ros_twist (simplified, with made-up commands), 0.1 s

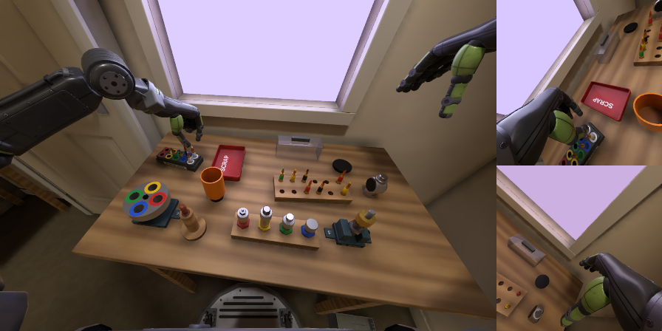R 440 -359 264, 0 0 -100, 100 0 0, 96, tips 15 -12 123, 21 106 124, 4 106 125, -13 107 122, -28 104 102. L 487 160 120, 0 -2 -100, -75 66 -1, 9, tips 15 -29 124, 15 -64 126, 6 -43 74, -10 -40 66, -21 -40 59. Camera 102 0 410, 70 0 -72, 0 -100 0

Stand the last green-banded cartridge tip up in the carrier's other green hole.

right_twist: {linear: {x: 0.000, y: 0.000, z: 0.000}, angular: {x: 0.00, y: 0.00, z: 0.00}}
right_gripper: {position: 0.096}
right_thumb: {thumb_x: 0.000, thumb_y: 0.000, thumb_z: 0.000}
right_index: {index_x: 0.000, index_y: 0.000, index_z: 0.000}
right_middle: {middle_x: 0.000, middle_y: 0.000, middle_z: 0.000}
right_ring: {ring_x: 0.000, ring_y: 0.000, ring_z: 0.000}
right_little: {little_x: 0.000, little_y: 0.000, little_z: 0.000}
left_twist: {linear: {x: -0.062, y: -0.206, z: 0.034}, angular: {x: 0.02, y: 0.05, z: -0.16}}
left_gripper: {position: 0.010}
left_thumb: {thumb_x: 0.000, thumb_y: 0.000, thumb_z: 0.000}
left_index: {index_x: 0.000, index_y: 0.000, index_z: 0.000}
left_middle: {middle_x: 0.000, middle_y: 0.000, middle_z: 0.000}
left_ring: {ring_x: 0.000, ring_y: 0.000, ring_z: 0.000}
left_little: {little_x: 0.000, little_y: 0.000, little_z: 0.000}
